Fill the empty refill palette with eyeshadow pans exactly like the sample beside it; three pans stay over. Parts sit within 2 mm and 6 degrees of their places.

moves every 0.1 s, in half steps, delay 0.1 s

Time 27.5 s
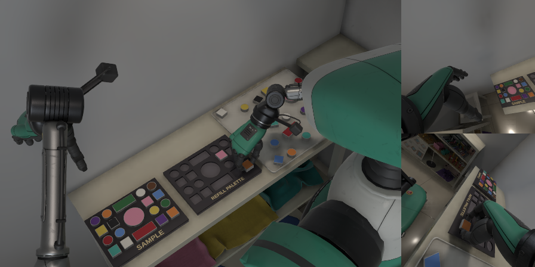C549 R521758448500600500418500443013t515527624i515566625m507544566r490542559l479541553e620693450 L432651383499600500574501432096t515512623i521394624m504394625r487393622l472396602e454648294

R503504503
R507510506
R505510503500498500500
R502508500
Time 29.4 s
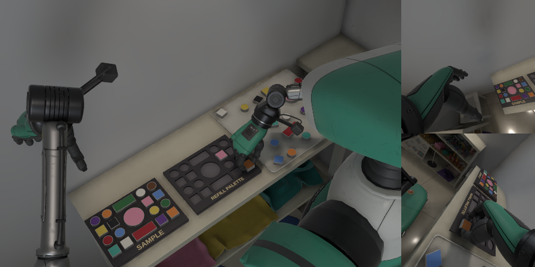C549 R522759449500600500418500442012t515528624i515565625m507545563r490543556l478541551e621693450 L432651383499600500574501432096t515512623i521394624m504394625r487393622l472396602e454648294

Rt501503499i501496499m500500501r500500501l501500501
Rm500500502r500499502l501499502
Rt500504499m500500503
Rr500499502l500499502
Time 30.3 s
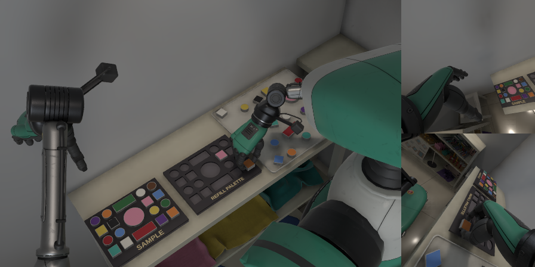C549 R522758449500600500418500442013t515527624i515565625m507544566r490542559l478540554e621693450 L432651383499600500574501432096t515512623i521394624m504394625r487393622l472396602e454648294

R493492511
R495502511
R498512508
hold
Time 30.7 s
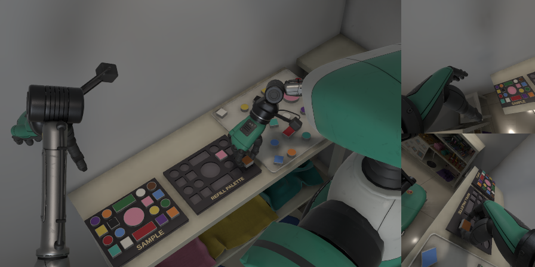C549 R521757451500600500418500442013t515527624i515565625m507544566r490542559l478540554e620693450 L432651383499600500574501432096t515512623i521394624m504394625r487393622l472396602e454648294

R500504500
hold
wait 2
R500506500500502500500
R500510500
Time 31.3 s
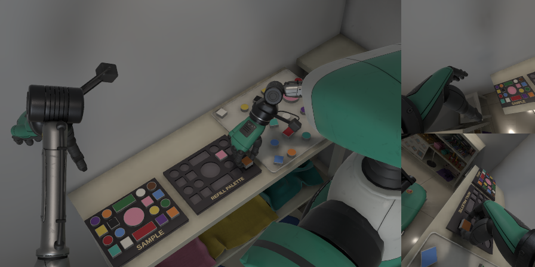C549 R521759451500600500418500442013t515527624i515565625m507544566r490542559l478540554e619693450 L432651383499600500574501432096t515512623i521394624m504394625r487393622l472396602e454648294

R500512498
R500510498
hold
hold
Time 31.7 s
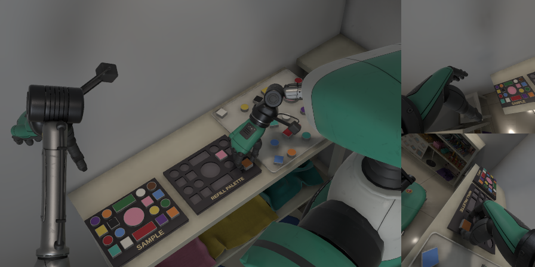C549 R521761451500600500418500443013t515527624i515565625m507544566r490542559l478540554e619694449 L432651383499600500574501432096t515512623i521394624m504394625r487393622l472396602e454648294

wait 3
Rt500502500i500498500
Rt500499500i500499500
Ri500501500
Rt500498500i500502500
R500500500
hold
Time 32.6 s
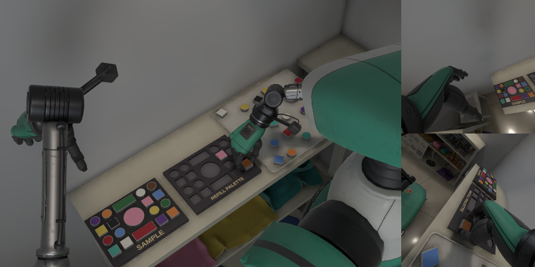C549 R521761451500600500418500443016t515525624i516566625m507545566r490542559l478540554e619694449 L432651383499600500574501432096t515512623i521394624m504394625r487393622l472396602e454648294

R500498500
hold
R500494500i500501500
R500486500i500501500m500499503r500500502l500500502
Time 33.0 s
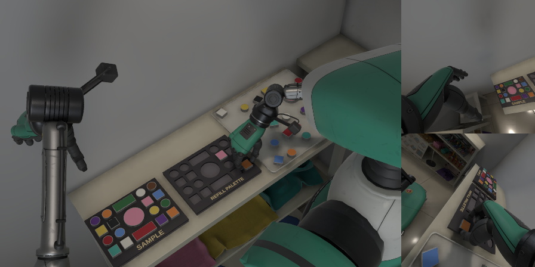C549 R521761451500600500418500443016t515524624i515567625m507545566r490542559l478540554e619694449 L432651383499600500574501432096t515512623i521394624m504394625r487393622l472396602e454648294

R501478502i500502500m500499505r500499505l501498503
R503474505m499500506l501498503
R511474513t500498500i500503500m499500505r500499504l501499503
R520478526500498500500m500500502
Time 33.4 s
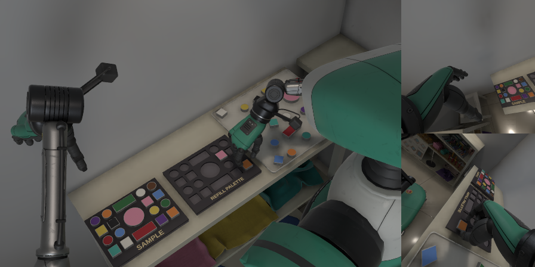C549 R522756452500600500418500443017t515524624i515570625m506544572r490541564l479538557e620693450 L432651383499600500574501432096t515512623i521394624m504394625r487393622l472396602e454648294

R535484542500496500500t500498500m500500502r500500502
R548492556500494500500l500500501
R555496566500494500500l500500501e525472508
R560500571
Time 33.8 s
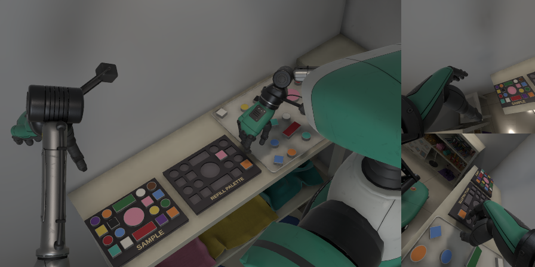C549 R530753461499600500420500440020t515523624i515572625m506544574r491540566l479539558e624688451 L432651383499600500574501432096t515512623i521394624m504394625r487393622l472396602e454648294

R561500576500496498500
R563502576500494498500 L500498500
R562500574
R560500571500496500500
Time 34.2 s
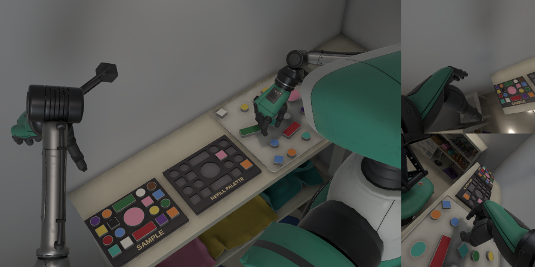C549 R543753477499600500422499437020t515522624i515572625m506544574r491540566l479539559e628684452 L432651383499600500574501432096t515512623i521394624m504394625r487393622l472396602e454649294

R554504563500494498500
R542512552500494498500
R530518537
R518522519
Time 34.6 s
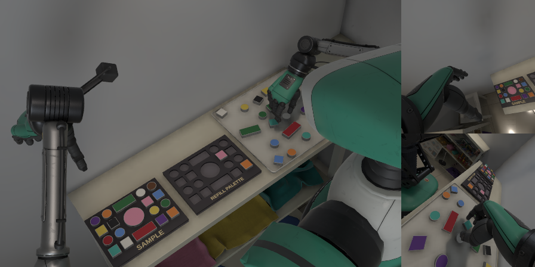C549 R554755490499600500424499435020t515522624i515572625m506544574r491540566l479539559e627683453 L432651383499600500574501432096t515512623i521394624m504394625r487393622l472396602e454649294

R508520508500498498500
hold
R500502500500500500500
hold
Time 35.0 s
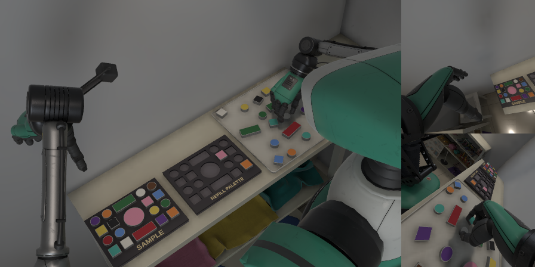C549 R555758492499600500425500434020t515522624i515572625m506544574r491540566l479539559e625685453 L432651383499600500574501432096t515512623i521394624m504394625r487393622l472396602e454649294

hold
hold
R500486500
R501478504
R501482513
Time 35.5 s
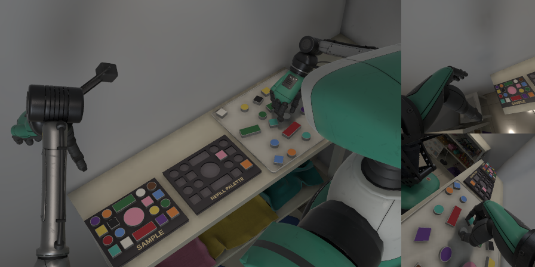C549 R555756492499600500425499434020t515522624i515572625m506544574r491540566l479539559e626685453 L432651383499600500574501432096t515512623i521394624m504394625r487393622l472396602e454649294

R499494518
R500508516
R500518508
R499512504
